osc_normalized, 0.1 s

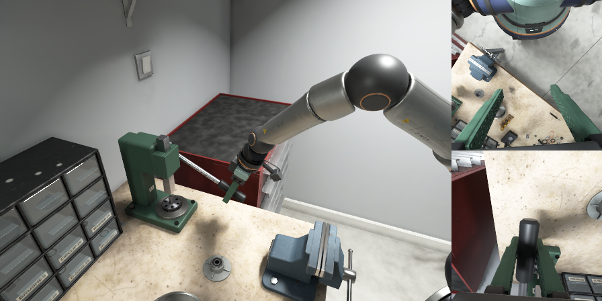R 424 -580 106, 26 -27 -93, 71 71 -1, 26. L 280 -41 541, 0 -1 -100, 0 100 -1, 80. Camera 661 -29 643, -32 -78 -53, -93 38 0

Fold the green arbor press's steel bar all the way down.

[0.000, 0.000, 0.000, 0.000, 0.000, 0.000, 1.00, 0.000, 0.000, 0.000, 0.000, 0.000, 0.000, -1.00]
